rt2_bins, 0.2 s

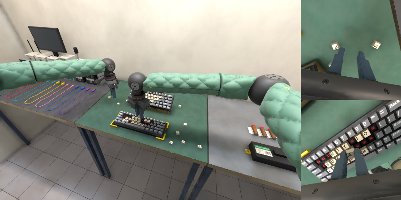R 663 162 71, 0 0 -100, -50 -87 0, 16. L 839 388 61, -1 0 -100, 76 65 -1, 28. Camera 150 19 574, 79 13 -60, 16 -99 0

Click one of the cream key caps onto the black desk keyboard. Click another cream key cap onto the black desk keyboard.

0 128 163 125 127 129 153 255 144 153 123 127 127 109 190
